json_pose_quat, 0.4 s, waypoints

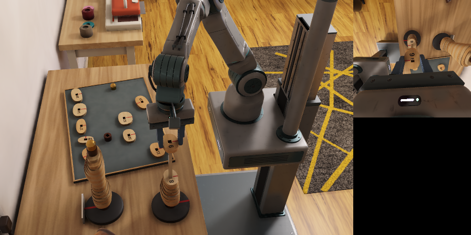R 374 381 299, 0 0 -100, 100 10 0, 41. Base. Camera 438 1070 1014, -9 -73 -67, -99 11 1
{"arm": {"position": [0.374, 0.381, 0.299], "rotation": [0.001, 0.671, 0.741, 0.001], "gripper": 0.041}, "base": [0.000, 0.000, 0.000]}

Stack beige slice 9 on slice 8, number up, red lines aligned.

{"arm": {"position": [0.374, 0.378, 0.245], "rotation": [-0.119, 0.663, 0.731, 0.107], "gripper": 0.037}}
